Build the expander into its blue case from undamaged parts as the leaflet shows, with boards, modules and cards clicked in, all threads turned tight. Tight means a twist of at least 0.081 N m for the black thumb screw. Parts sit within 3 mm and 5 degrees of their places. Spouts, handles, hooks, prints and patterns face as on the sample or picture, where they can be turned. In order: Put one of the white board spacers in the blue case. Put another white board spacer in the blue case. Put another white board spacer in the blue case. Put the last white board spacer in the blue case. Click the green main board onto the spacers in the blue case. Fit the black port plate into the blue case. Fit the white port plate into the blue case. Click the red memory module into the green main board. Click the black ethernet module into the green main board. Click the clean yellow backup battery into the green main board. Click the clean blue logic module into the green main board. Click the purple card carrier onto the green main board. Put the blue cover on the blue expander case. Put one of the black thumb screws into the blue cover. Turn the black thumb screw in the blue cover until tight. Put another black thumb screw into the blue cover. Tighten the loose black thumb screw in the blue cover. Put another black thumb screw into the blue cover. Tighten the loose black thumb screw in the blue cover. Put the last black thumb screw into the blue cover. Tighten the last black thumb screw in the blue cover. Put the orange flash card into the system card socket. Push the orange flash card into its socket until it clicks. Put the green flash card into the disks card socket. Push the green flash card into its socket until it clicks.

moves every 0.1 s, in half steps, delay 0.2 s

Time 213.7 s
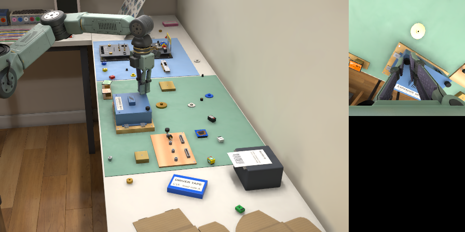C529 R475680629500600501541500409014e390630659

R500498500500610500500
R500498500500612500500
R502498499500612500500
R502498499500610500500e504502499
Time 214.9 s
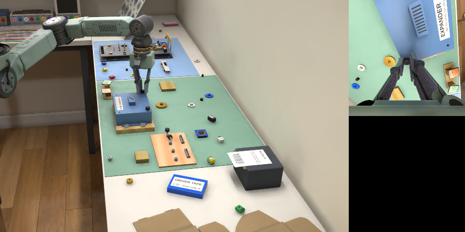C529 R475680629500600499408501539014e391634660

R500498500500610500500e500502500
R500498500500612500500e498480497
R500498500500614500500
R500498500500604500500
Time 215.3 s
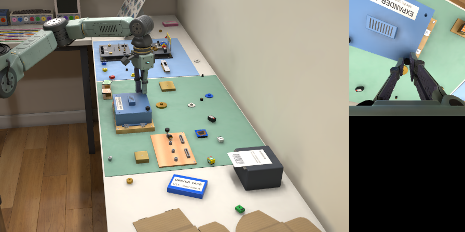C529 R475680629500600499477501597014e391634659

R500498500500566500500
hold
hold
hold
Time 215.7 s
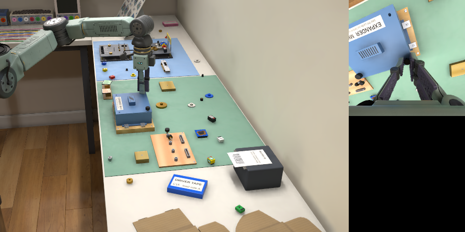C529 R475680629500600499517501599014e392635660

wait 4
R500496500500496500510
R500496500500486500508
R500498500500450500500
R500502500500410500500
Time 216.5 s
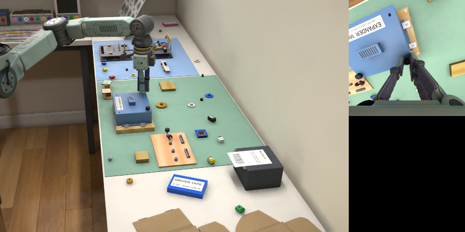C529 R475679629500600499512501599019e392635659

R500500500500394500500
R500500500500390500500
R502500499500388500500
R500500500500388500500
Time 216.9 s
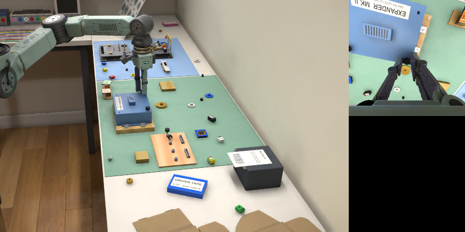C529 R475680629500600499442501582022e391632659

R500500500500388500500
R500500500500388500500
R501500502500388500500
R501500502500392500500e494468492
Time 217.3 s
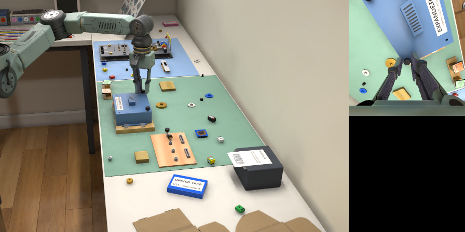C529 R475680629500600500400500500022e390627658

R498498501500390500500
R498498501500388500500
R500500500500390500500e497494500
R500500500500388500500e500506503
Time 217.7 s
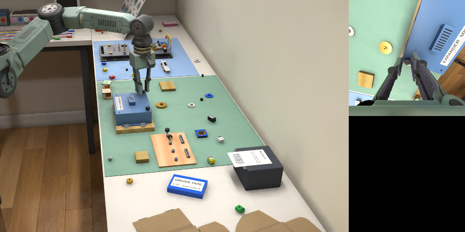C529 R475680629500600500425500434022e389621656

R500502500500390500500
R500500500502390499500e498504501
R497498500502390499500
R497500500500388500500e498490497
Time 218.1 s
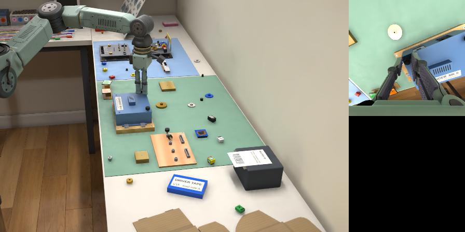C529 R475680629500600501498501400022e389621656

R500498500500388500500e501504502
R500500500500388500500
R500502500500390500500e499496498
R500500500500390500500e500510503
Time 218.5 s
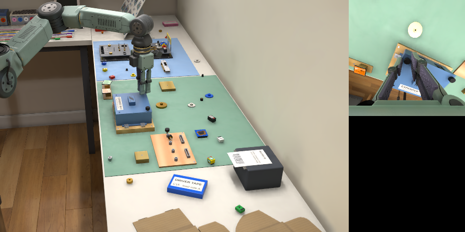C529 R475680629499600501580501440022e389620656

R500500500500390500500
R500500500500388500500e499492498
R500498497502388499500e501504502
R500502497500390500500
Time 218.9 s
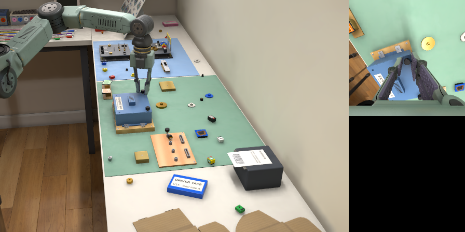C529 R475679629499600500598500520022e389620656

R500502500500390500500
R500498500500398500487
R500498500500438500500e498490497
R500500500500492500500
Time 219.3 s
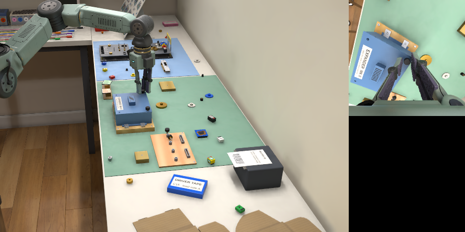C529 R475680629499600500558500582020e389617655

R500500500500548500500
R500500500500590500500
R500500500500610500500
R500500500500610500500
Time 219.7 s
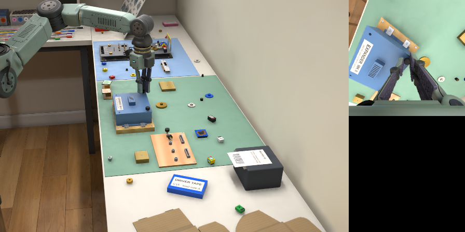C529 R475680629499600500587500550014e389620656

R500500500500610500500
R500500500498610501500
R500500500498610501500
R500500500500612500500
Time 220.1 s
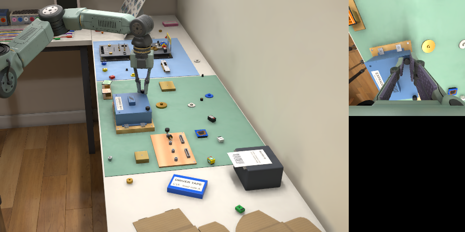C529 R475680629500600501598500480014e390625658

R500500500500612500500e505530506
R500500500500612500500
R500500500500612500500
R500500500500612500500
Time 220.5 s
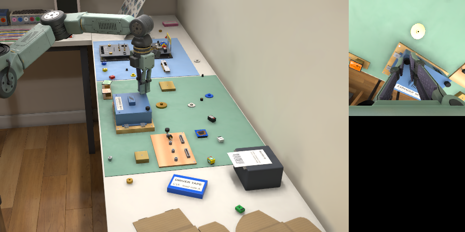C529 R475680629500600501541500409014e390630659

R500500500500610500500
R500500500500610500500
R500500500500608500500
R500500500501610502500e500500500
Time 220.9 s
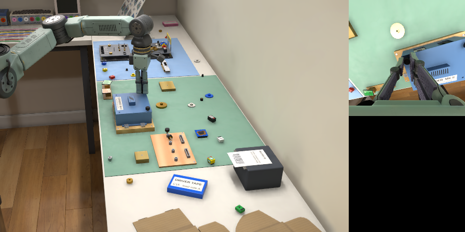C529 R475680629501600500469500405014e391634660

R500500500501612502500e499488498
R500500500500612500500
R500500500500612500500
R500500500500612500500
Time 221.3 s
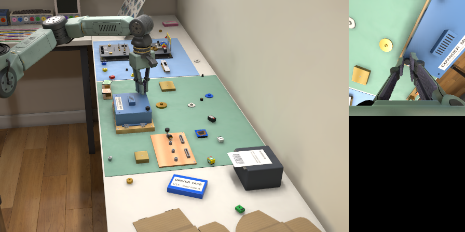C529 R475680629501600500409501458014e391634660

R500500500500612500500e500488497
R500500500500612500500
R500500500500610500500
R500500500500612500500
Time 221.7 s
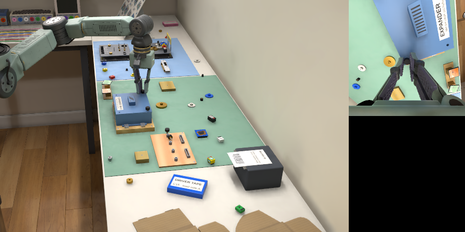C529 R475680629500600499408501539014e391634660

R500500500500612500500e503492498
R500500500500610500500e498478497
R500500500500608500500
R500500500500606500500
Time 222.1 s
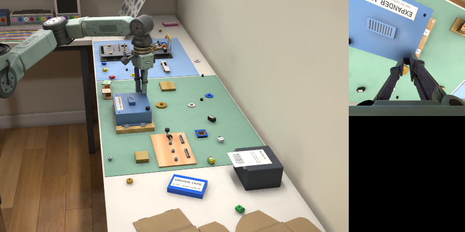C529 R475680629500600499477501597014e391634659

R500500500500566500500
R500500500500524500500
hold
hold
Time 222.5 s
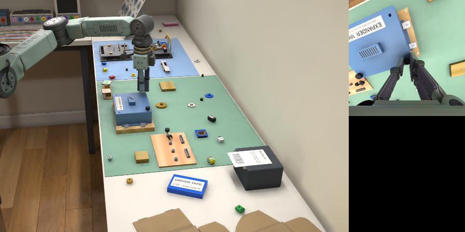C529 R475680629499600499517501599014e392635659

hold
hold
R500502500
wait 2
R500502500500496500510
R500502500500486500508
R502502499500450500500
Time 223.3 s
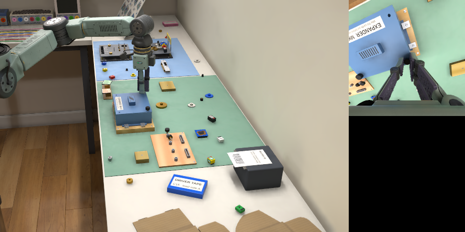C529 R475680629499600499515501599015e392635659

R502500499502414499500
R500500500502398499500
R498500501500394500500
R500500500499394498500
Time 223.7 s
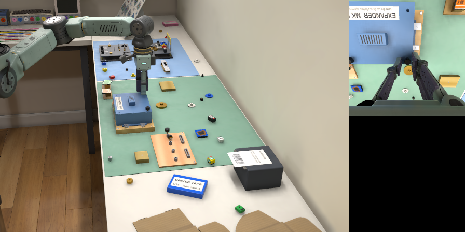C529 R475680629500600500461500592023e391633659

R501500502500392500500
R501498502500394500500
R500498500500392500500
R500500500500394500500
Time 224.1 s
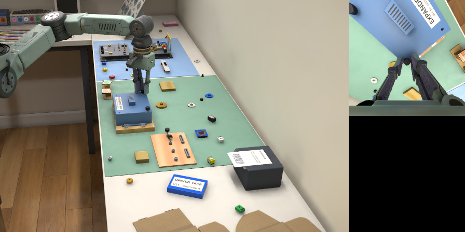C529 R475680629500600500407500536022e390629659

R500500500499392498500
R500500500499394498500
R500500500500394500500
R498500501500394500500
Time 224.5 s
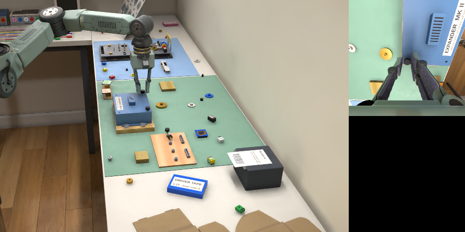C529 R475680629501600500410501457022e389624658

R498500501500392500500e499492498
R498498501500394500500
R500500500500394500500e499490496
R500500500500392500500e501506502
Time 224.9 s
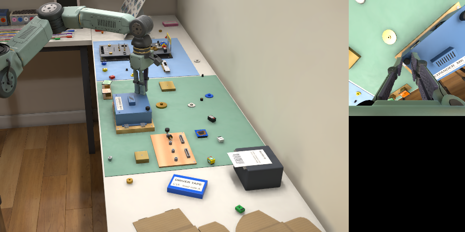C529 R475680629500600500467500406022e389621657

R500500500500392500500e501506502
R500500500500394500500
R499500498500394500500e501506502
R500500500500392500500
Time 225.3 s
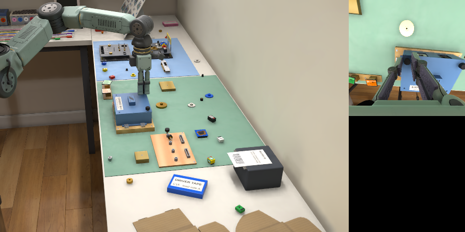C529 R475680629500600500555501416022e389620656

R500502500500402500487
R500498500502444499500
R500500500500494500500
R500500500500548500500e502518506
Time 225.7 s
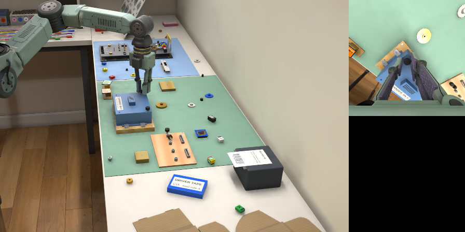C529 R475680629500600501590500457015e389619656

R500500500500590500500
R500500500500608500500
R500500500500610500500
R501500502500610500500
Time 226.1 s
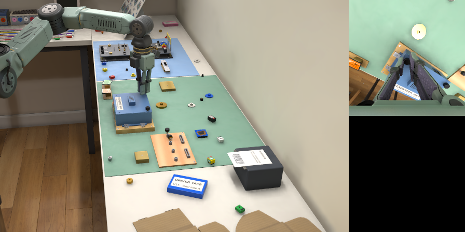C529 R475680629500600501554500416014e389623657

R501500502500610500500
R500500500500610500500
R502500499500608500500
R502500499500610500500
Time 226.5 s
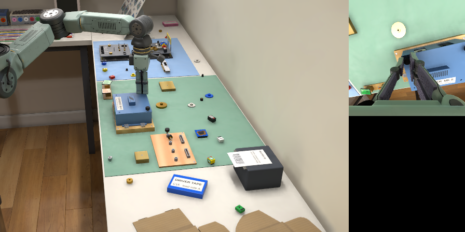C529 R475680629501600500465500406014e390628659

R502500499500612500500
R502500499500610500500
R502500499500610500500
R502500499500610500500
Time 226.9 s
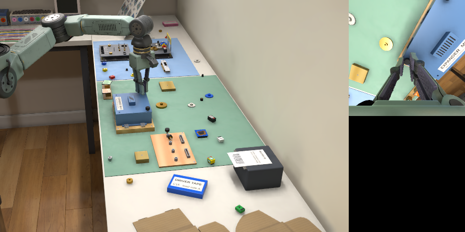C529 R475680629501600500412500453014e391633659

R502500499500612500500
R502500499500610500500e500500500
R500500500500610500500e499490498
R499500498500610500500
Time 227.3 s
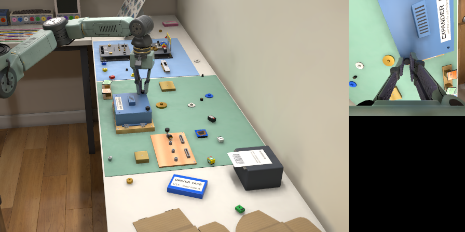C529 R475680629500600499406501534014e391635660

R499500498500610500500
R499500498500610500500
R499500498500602500500
R500500500500564500500
